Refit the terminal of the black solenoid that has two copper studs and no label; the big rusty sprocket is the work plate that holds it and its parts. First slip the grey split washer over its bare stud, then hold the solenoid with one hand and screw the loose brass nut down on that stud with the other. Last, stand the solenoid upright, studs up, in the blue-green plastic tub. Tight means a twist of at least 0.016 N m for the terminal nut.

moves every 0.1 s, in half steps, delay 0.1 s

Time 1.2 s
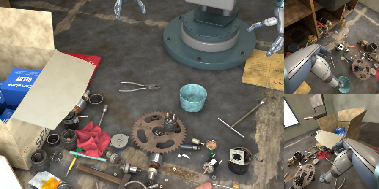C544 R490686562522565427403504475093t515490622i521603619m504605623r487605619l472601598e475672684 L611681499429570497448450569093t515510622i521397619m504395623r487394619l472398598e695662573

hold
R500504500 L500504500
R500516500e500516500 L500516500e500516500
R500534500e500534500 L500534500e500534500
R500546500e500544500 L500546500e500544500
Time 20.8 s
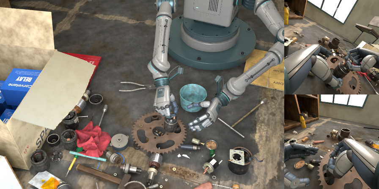C544 R532754474544586476463493407000t518536604i519558604m507533578r492530571l483531563e530690590 L550756474408539505505499600089t515505622i521401620m504400622r487399619l472402600e660715548

R503502500503500510500
R500502500504500505500
R500500500502500504500
R500502500
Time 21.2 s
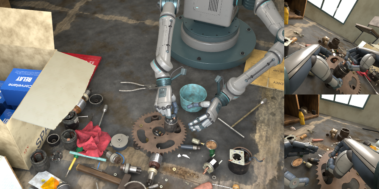C544 R532754474538590478463494407000t518536604i519558604m507533578r492530571l483531563e533690589 L550756474408539505505499600089t515505622i521401620m504400622r487399619l472402600e660715548

hold
hold
hold
hold
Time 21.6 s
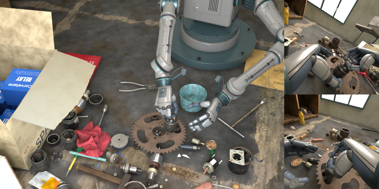C544 R532755474538590478463493407000t518536604i519558604m507533578r492530571l483531563e533690589 L550756474408539505505499600089t515505622i521401620m504400622r487399619l472402600e660715548

Rt500501499
hold
hold
hold
R500502500
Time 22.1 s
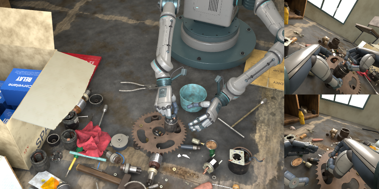C544 R532755474538590478463493407000t518535604i519558604m507533578r492530571l483531563e533690589 L550756474408539505505499600089t515505622i521401620m504400622r487399619l472402600e660715548

R500504500
Rt500501499i501497498
Rt500501500i500499500r500500499l500500501
Rt500499500i500501500r500500499l500500499
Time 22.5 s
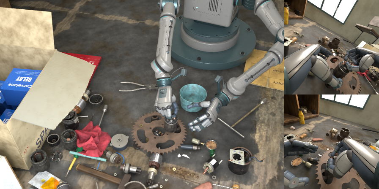C544 R532755474538590478463493407000t518535604i519558604m507533578r492530571l483531563e533691589 L550756474408539505505499600089t515505622i521401620m504400622r487399619l472402600e660715548

Rt500496500i499503501r499500500l501500500
Rt500495501i499505501r500500501l501500500
Rt500498500i499505501m500500501l500500501
Rm500501503r500501503l500500504
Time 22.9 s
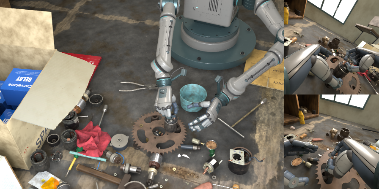C544 R532755474538590478463493407000t518532604i518561605m507534578r491530571l483531563e533691589 L550756474408539505505499600089t515505622i521401620m504400622r487399619l472402600e660715548

Rr500501503l500501506
Ri500500499m500501503r500501503l500501506
Rm500501503r500501503
Rt500497500i500502500m500501503
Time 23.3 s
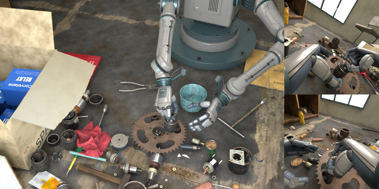C544 R532755474538590478463493407002t518532604i518564605m507534581r492531576l482532568e533691589 L550756474408539505505499600089t515505622i521401620m504400622r487399619l472402600e660715548

Rm500501503r500500502l500501502
R500496500m500501503
R500492500m500501503
R497486500
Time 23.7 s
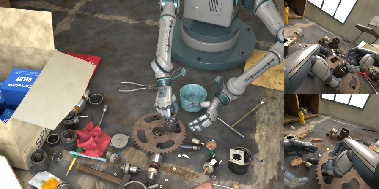C544 R532755474538590478463493407006t518529604i518566605m507536585r492531578l482532570e533691589 L550756474408539505505499600089t515505622i521401620m504400622r487399619l472402600e660715548

R489474502
R472466501
R440476503
R419492505
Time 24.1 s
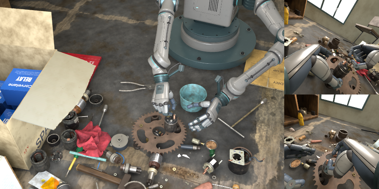C544 R527749474538590478463493407007t518529604i518566605m507536586r492531578l482532570e532687590 L550756474408539505505499600089t515505622i521401620m504400622r487399619l472402600e660715548

R442500505e459522505
R479500502e474510505
R496498499e482504504
Re484504505
